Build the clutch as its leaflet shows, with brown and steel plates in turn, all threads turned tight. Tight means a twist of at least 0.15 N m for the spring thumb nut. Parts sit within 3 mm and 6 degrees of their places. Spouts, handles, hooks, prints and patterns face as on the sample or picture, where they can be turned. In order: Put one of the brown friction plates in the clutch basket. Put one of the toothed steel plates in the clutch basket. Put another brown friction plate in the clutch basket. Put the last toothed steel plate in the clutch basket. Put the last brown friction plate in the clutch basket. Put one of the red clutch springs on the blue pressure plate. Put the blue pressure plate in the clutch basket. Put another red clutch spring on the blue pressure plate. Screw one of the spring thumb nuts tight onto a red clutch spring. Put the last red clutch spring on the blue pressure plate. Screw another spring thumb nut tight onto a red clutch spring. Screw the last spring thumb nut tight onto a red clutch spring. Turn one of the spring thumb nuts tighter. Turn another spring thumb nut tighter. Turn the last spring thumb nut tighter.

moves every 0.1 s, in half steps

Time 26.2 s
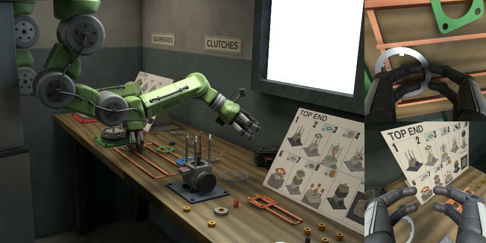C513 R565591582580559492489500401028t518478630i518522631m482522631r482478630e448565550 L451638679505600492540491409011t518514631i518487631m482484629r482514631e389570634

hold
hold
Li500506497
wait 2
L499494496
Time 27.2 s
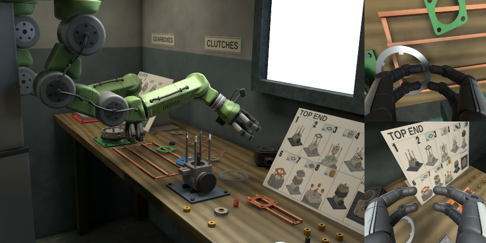C513 R566591582580559492489500401028t518478630i518522631m482522631r482478630e448565550 L451627679505600492539491408010t518514630i518488631m482484630r482512630e389567634

L475398544503514500500
L451406553504524501500
L429426553506532503500
L409456553507538504500
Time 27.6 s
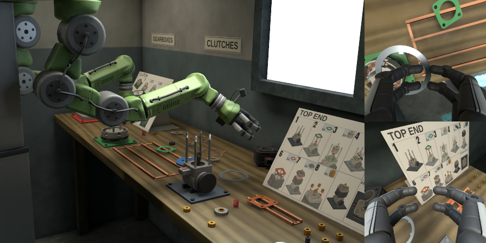C513 R566591582580559492489500401028t518478630i518522631m482522631r482478630e448565550 L440610690504600496522495403010t518514630i518488631m482484630r482512630e387560637

L402480554510538504500
L416504557507528504500
L438518560504518504500
L461520555503510503500
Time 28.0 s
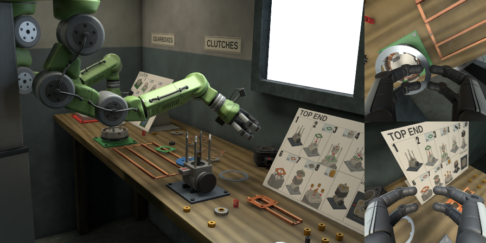C513 R565591582580559492489500401028t518478630i518522631m482522631r482478630e448565550 L424611702501600499504499400010t518514630i518488631m482484630r482512630e381562640

L475518541503506503500t500498499m500506496r500497498
L488508520
L496502504503502500500
L497498497
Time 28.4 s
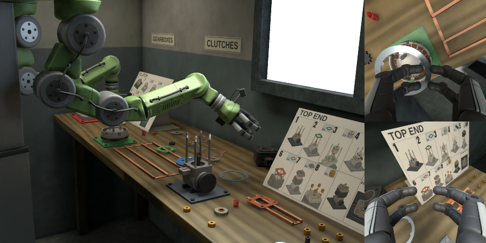C513 R565591582580559492489500401028t518478630i518522631m482522631r482478630e448565550 L423613707500600500501500400010t519515630i518489631m482485630r482512630e381563642

L497498497
hold
hold
hold
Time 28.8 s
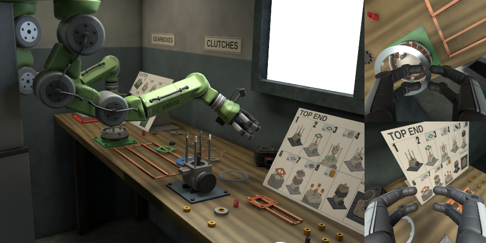C513 R565591582580559492489500401028t518478630i518522631m482522631r482478630e448565550 L422613707500600500501500400010t519515630i518489631m482485630r482512630e381563642

hold
L497524497
L496548499499502501500
L494552497
